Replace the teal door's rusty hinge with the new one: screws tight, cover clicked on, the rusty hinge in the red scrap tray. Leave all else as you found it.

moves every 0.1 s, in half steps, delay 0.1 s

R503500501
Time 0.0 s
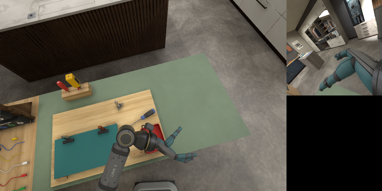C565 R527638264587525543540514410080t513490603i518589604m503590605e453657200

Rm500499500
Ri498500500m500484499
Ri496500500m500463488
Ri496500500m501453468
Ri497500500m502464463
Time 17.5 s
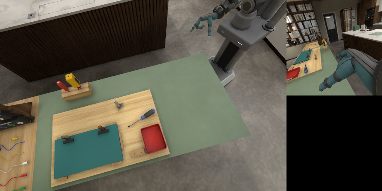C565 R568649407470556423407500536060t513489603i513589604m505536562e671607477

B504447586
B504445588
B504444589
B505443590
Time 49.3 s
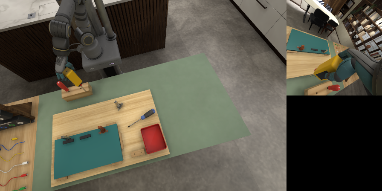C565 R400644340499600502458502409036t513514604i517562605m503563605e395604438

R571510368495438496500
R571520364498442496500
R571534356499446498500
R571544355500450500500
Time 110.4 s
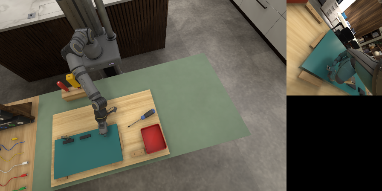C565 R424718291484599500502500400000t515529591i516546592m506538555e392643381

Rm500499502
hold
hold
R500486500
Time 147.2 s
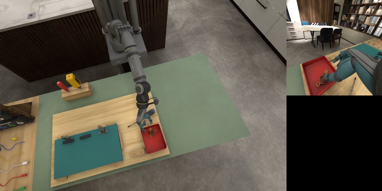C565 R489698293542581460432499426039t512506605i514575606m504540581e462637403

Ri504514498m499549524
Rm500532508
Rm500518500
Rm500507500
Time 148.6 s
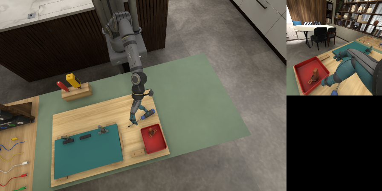C565 R478687306538580454422502437073t513498605i518583605m503584605e460619418

R407420619505536493500t500502500i500498500m500499500
R407424619505538493500t500505500i500496500m500498500
R404430618505542493500t501512501i500493501m500496500
R400440620507546492500t500497500i500501500m500498500
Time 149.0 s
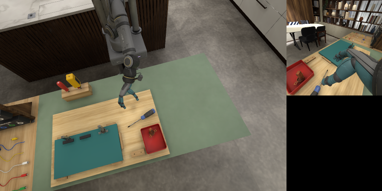C565 R464675324532580449412506453065t513502605i518578606m503582605e450608435

R396450620507550492500t500494499
R391460620507554492500
R386470618509558491500
R384480615509560491500
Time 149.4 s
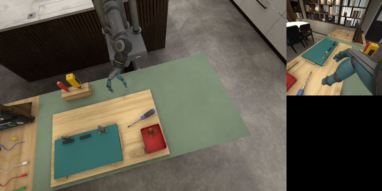C565 R448667343522580444403511478068t513499605i518580606m503580605e436604448

R380488612508564489500
R377498610508566489500
R374508604508568489500
R370522593510570488500
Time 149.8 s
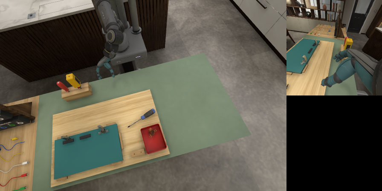C565 R429666360508581442402518511069t513498604i518580606m503580605e426605459

R370536579510568488500
R367554561508564489500
R368568545506560490500
R366582529507556492500
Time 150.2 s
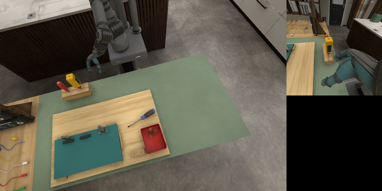C565 R409672372494583445413523544069t513498604i518580606m503580605e425605461

R368590520507552492500
R373590512505548493500
R384584511503542494500
R406566506503534496500
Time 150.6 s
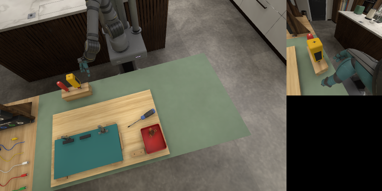C565 R388685375483586451430525567069t513498604i518580606m503580605e433604447

R430548505503524496500
R458528502502516499500
hold
hold
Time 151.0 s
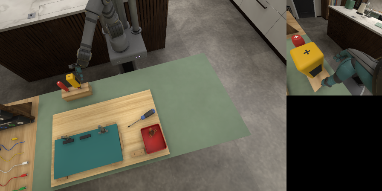C565 R377693376478587455441525577069t513498604i518580606m503580605e437606437

R499502498500500500500
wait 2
R500500500
hold
R499502498
R498512488
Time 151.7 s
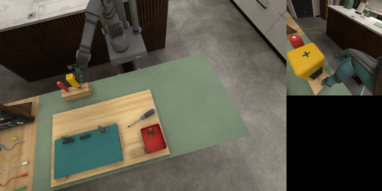C565 R377693376478587455441525577069t513498604i518580606m503580605e437606436

R498526474
R498538458
R500542448
R502532452
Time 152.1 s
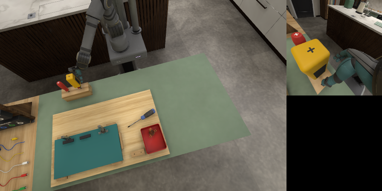C565 R377697372478587455441525577069t513498604i518580606m503580605e440609428

R505520459
R507508469
R508502476
R506500481
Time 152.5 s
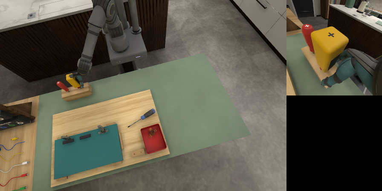C565 R378701366478587455441525577070t513498604i518581606m503580605e441612423

R502500483
R502500487i500497500
R502500490i500495501
hold
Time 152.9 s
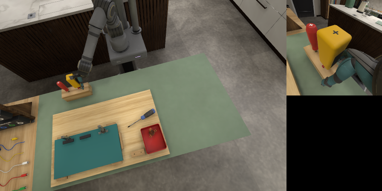C565 R378701364478587455441525577070t513498604i517582605m503580605e441612422

Ri500499500
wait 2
Ri501499500
R499498503
R497490520
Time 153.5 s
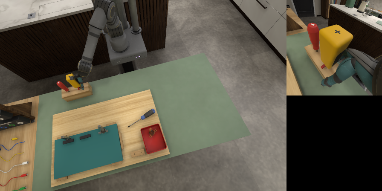C565 R378701364478587455441525577070t513498604i518581605m503580605e441612422

R495478539
R500442556502496499500
R505406561505488502500
R503372544513474502500i499500500
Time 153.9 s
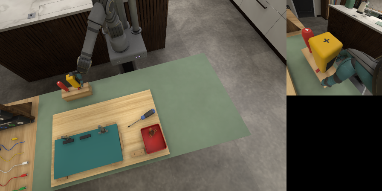C565 R378694370479587455439525575069t513498604i518580605m503580605e439608432

R496356518520460503500
R488358495527446504500
R485370481532436506500
R484398474536426508500
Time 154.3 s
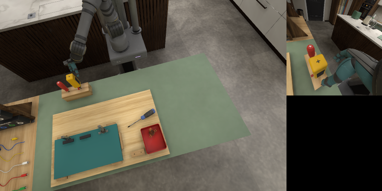C565 R378672373488591461422515561069t513498604i517580605m503580605e433604446

R484428470539420509500
R483454468540416508500
R482474466540414508500
R484492465540412508500
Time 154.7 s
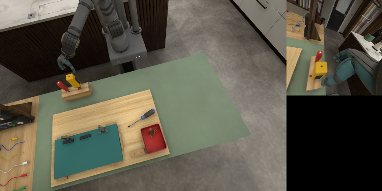C565 R376663369497598478403503524069t513498604i517580605m503580605e433604446

R485506467539416509500
R488518473533426507500
R489528479526442507500
R493534486518462504500
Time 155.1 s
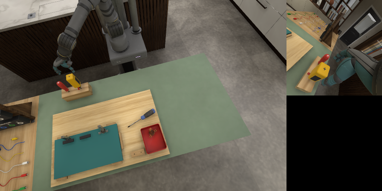C565 R374665365499600496402498483069t513498604i517580605m503580605e434605443

R496534493510478502500
R498526496
hold
hold
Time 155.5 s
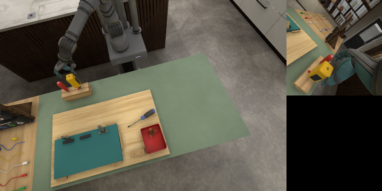C565 R373670364498600500404498473069t513498604i517580605m503580605e435605441

hold
hold
hold
hold
R501500497
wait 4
R499516498503498501500t500506500i500494500m500495500
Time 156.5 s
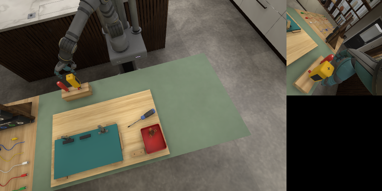C565 R373670364498600500404498473069t513498604i517580605m503580605e435605441

R498534496
R498552496504498500500t500506500i500494500m500495500
R498562496t500502500i500498500m500499500
R499558498t500510500i500493500m500497500
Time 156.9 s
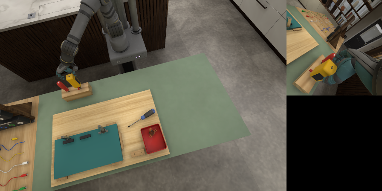C565 R373676363498600502404498472057t513504604i517574605m503575605e436606437

R500548500t500502500i500499500
R500530500t500507500i500496500m500497500
Rt500497500i500502500m500499500
hold
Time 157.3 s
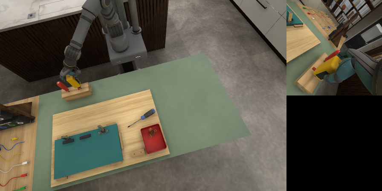C565 R373682364498600502404499472049t513510604i517570605m503573605e437607434

Rt500502500i500497500m500497500
Rt500505500i500495500m500495500
Rm500495500
Rt500505500i500495500m500495500
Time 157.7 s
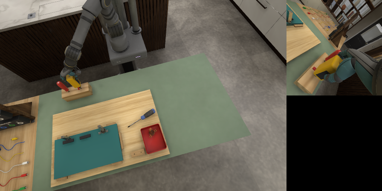C565 R373682364498600502404499472044t513511605i517567605m503568605e437607434

Rt500504500i500495500m500495500
Rt500504500i500495500m500495500
Rt500499500i500501500m500495500
Rt500511498i500493499m500497499
Rt502524494i500486497m500494498
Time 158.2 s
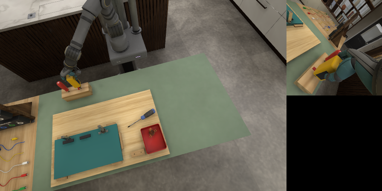C565 R373682364498600502404499472037t513514604i517564605m503564605e437607434

Rt503533490i500479495m500490497
hold
R499492498t503532490i499478494m501487497
R499482498
R499466498t503532489
R500448500
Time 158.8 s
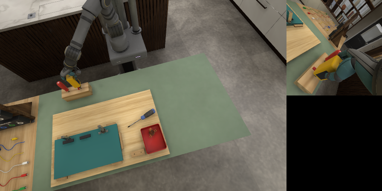C565 R373681364498600502404499472036t513515605i517563605m504563606e437606435

R500436500
R500424500
R499424498
R499428498
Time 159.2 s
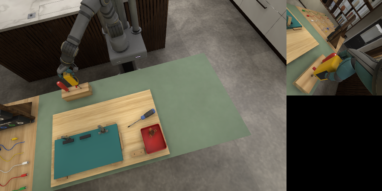C565 R373672364498600502404499472036t513515604i517563605m504563606e435605439

R500442500
R502456499
R502472499
hold
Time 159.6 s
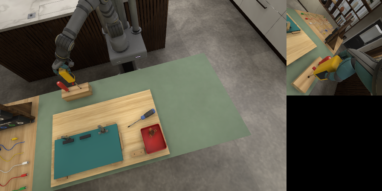C565 R373663364498600502404499472036t513515604i517563605m504563606e435605441

R499492498
hold
hold
hold
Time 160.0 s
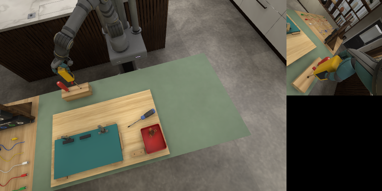C565 R373662363498600502404499472036t513515604i517563605m504563606e435605441

R510484497500496500500
R526470489500490500500
R563466474500474500500
R602474458499456498500
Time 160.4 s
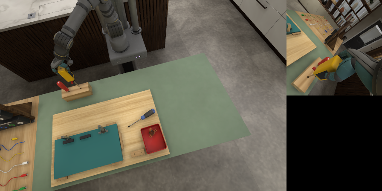C565 R375660363498600502405499470036t513515604i517563605m504563606e434605443

R633482448499444498500
R648486443501438497500
R655488442502436499500
R655488439502434499500
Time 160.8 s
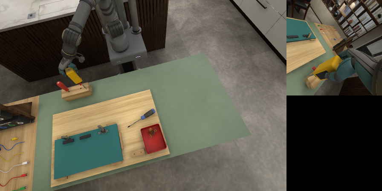C565 R394657355498600502417499444036t513515604i517563605m504563606e434604448

R655488439500434500500
R655488439499434498500
R655488439501434497500
R654488440501434497500
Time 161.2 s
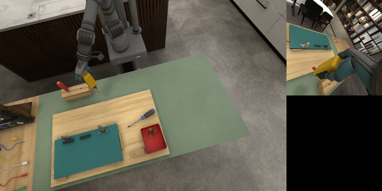C565 R418656346497600501441499419036t513515604i517563605m504563606e436604446

R654488440501434497500
R654488440499436498500
R644490443499440498500
R630490447499444498500
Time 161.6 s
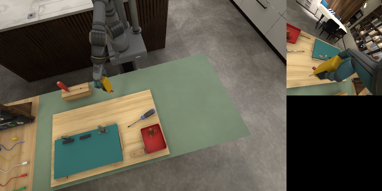C565 R442654337498600501473501404036t513515604i517563605m504563606e441605440

R605492459499454498500e538516460
R576494469499466498500e531514468
R544494481
Rt501533489m500488496
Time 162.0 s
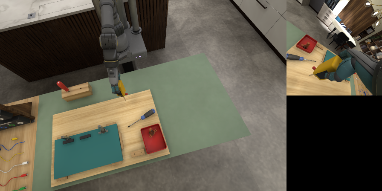C565 R458653331498600501496501400036t513515604i517563605m504563606e447608434

hold
R499498498
hold
hold
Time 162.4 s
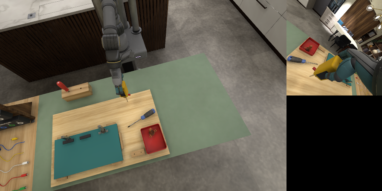C565 R460653330498600500499500400036t512515604i517563605m503564606e447608434

hold
hold
R496498502
hold
hold
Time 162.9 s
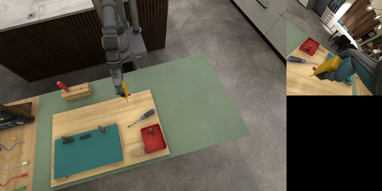C565 R460653330498600500498500400036t512515604i517563605m503564606e447608434

hold
hold
B500497500
B500487500
B500472501
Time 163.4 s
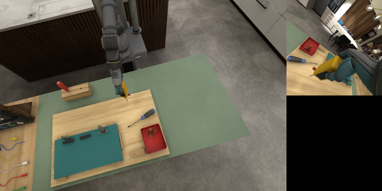C565 R459653330498600500498500400036t512515604i517563605m503564606e445608433

B501458501
Rt504533489 B501447501
B501439501
B501435501
